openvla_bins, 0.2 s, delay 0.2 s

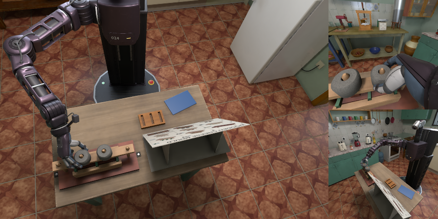R -308 177 821, 51 52 69, -25 85 -45, 49, tips 13 11 105, 18 74 108, 5 72 105, -9 35 47, -18 35 43. Base. Camera 986, 11 -45 -88

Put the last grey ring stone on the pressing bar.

128 128 128 128 128 128 177 128 124 128 128 132 128 128 132 127 128 128 128 128 128 128 128 128 128
